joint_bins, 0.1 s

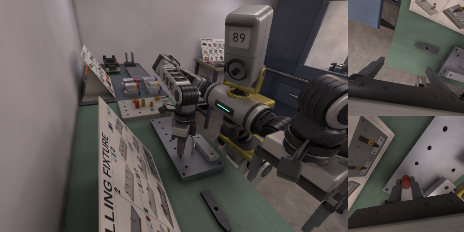R joints 119 0 -98 85 -60 85 -53, 368 81 44, 0 0 -100, -71 -70 0, 23. L joints 162 69 -130 99 -63 115 -152, 336 391 154, 0 0 -100, 0 -100 0, 110. Torso joints 240. Base. Camera 632 474 449, -43 -75 -50, -88 47 6

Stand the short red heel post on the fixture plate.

126 128 127 130 126 126 129 20 128 128 128 128 128 128 128 255 128 128 128 128
